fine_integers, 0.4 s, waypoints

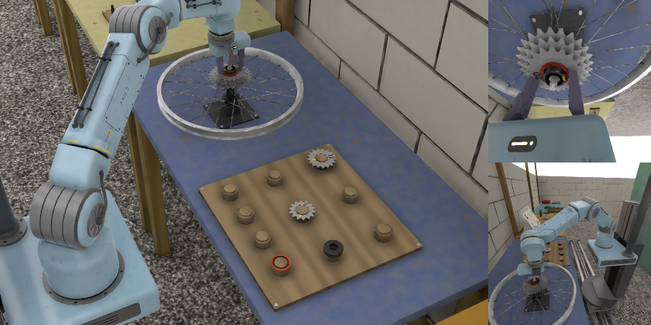R 578 427 956, 0 0 -100, -100 -9 0, 52. Base. Camera -16 -909 1949, 33 66 -67, 89 -45 -1
57850,42653,95585,-23213,21124,45,5190,0,0,0

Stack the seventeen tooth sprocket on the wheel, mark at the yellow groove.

58577,36724,97916,-21997,20674,-1589,5189,0,13,1
